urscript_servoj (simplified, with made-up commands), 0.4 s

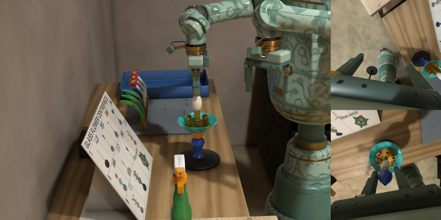R joints 87 10 -81 84 122 -118 -42, 467 -2 271, 0 1 -100, -44 -90 -1, 41. L joints 117 67 -103 110 -118 118 -152, 409 345 361, -1 0 -100, 42 -91 0, 110. Torso joints 424. Base. Camera 1118 1500 847, -31 -88 -37, -94 35 -4
right: servoj([1.5106, 0.1778, -1.4190, 1.4598, 2.1350, -2.0667, -0.7244])
right: rq_move(160)
left: servoj([2.0406, 1.1720, -1.7912, 1.9257, -2.0551, 2.0521, -2.6527])
left: rq_move(0)
set_torso([0.424])
set_base([0.000, 0.000, 0.0000])

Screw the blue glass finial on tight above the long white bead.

right: servoj([1.4056, 0.1513, -1.2774, 1.4570, 2.1215, -2.2527, -1.5704])
set_base([0.000, 0.000, 0.0001])
